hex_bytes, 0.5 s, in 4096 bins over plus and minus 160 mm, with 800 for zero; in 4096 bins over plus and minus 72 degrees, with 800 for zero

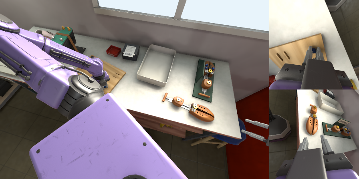R 546 566 104, -61 56 56, 25 -54 81, 45. L -205 663 386, 0 100 0, -86 0 -51, 15. Base. Head 48 61. Camera 702, 0 88 48, 100 0 0

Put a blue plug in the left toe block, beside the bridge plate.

80080080080080080084C99966556B8017FE7A3FF9800800800800800
